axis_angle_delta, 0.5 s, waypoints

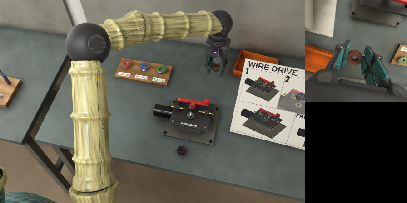R 658 -666 995, -2 0 -100, 45 89 -1, 36. Base. Camera -187 -439 2084, 56 2 -83, -10 -99 -10

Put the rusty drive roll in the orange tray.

position: 6.0 -14.8 -1.9; rotation: -0.14 -0.20 -0.97 4.2; gripper: 2.7
